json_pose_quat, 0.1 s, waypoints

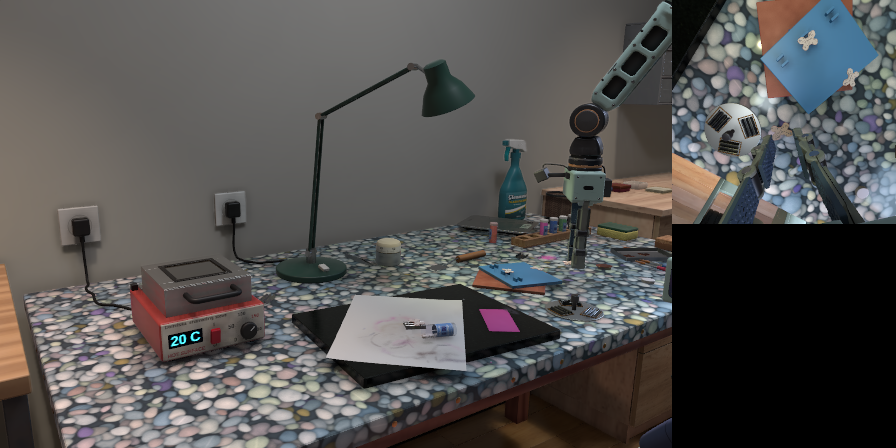R 307 122 837, 0 -1 -100, 74 -67 1, 28. Base. Camera -431 1159 1176, 83 -51 -22, -52 -85 0
{"arm": {"position": [0.307, 0.122, 0.837], "rotation": [0.004, 0.915, 0.404, 0.001], "gripper": 0.028}, "base": [0.000, 0.000, 0.000]}

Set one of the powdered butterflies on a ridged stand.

{"arm": {"position": [0.272, 0.144, 0.837], "rotation": [0.000, 0.945, 0.327, -0.003], "gripper": 0.027}}
